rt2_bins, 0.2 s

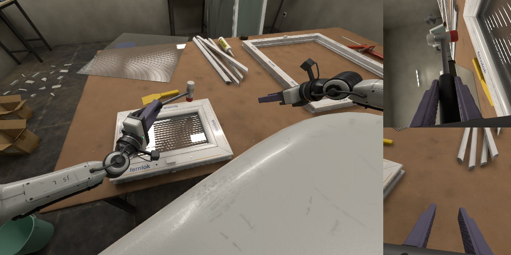R 357 -592 135, 69 -12 -71, -17 -99 0, 44. L 550 -162 163, 65 -76 -9, -1 11 -99, 30. Base. Head -34 52. Camera 133 -43 555, 51 -35 -78, -56 -83 0

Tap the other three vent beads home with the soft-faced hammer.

0 128 128 128 128 128 128 168 128 128 130 126 128 128 255 128 128 128 128 128
